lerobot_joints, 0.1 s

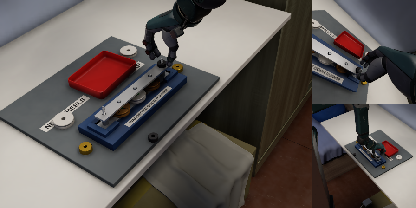R joints 72 71 108 -38 0, 225 -471 88, 1 -3 -100, 31 -95 3, 30, tips 15 24 125, 24 69 125, 6 69 125. Torso joints 937. Base. Camera 600 249 639, -34 -68 -65, -88 47 -3
{"j1.pos": 72.4, "j2.pos": 70.8, "j3.pos": 108.0, "j4.pos": -37.7, "j5.pos": -0.2, "grip.pos": 31, "thumb_x.pos": 14.9, "thumb_y.pos": 24.3, "thumb_z.pos": 124.7, "index_x.pos": 23.6, "index_y.pos": 69.5, "index_z.pos": 125.0, "middle_x.pos": 6.2, "middle_y.pos": 69.1, "middle_z.pos": 124.8, "t1.pos": 936.6, "forward.pos": 0.0, "left.pos": 0.0, "turn_left.pos": 0.0}

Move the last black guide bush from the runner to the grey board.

{"j1.pos": 72.3, "j2.pos": 72.1, "j3.pos": 107.0, "j4.pos": -38.1, "j5.pos": -0.2, "grip.pos": 23, "thumb_x.pos": 14.9, "thumb_y.pos": 28.3, "thumb_z.pos": 124.7, "index_x.pos": 23.6, "index_y.pos": 65.5, "index_z.pos": 126.0, "middle_x.pos": 6.2, "middle_y.pos": 65.1, "middle_z.pos": 125.8, "t1.pos": 936.6, "forward.pos": 0.0, "left.pos": 0.0, "turn_left.pos": 0.0}
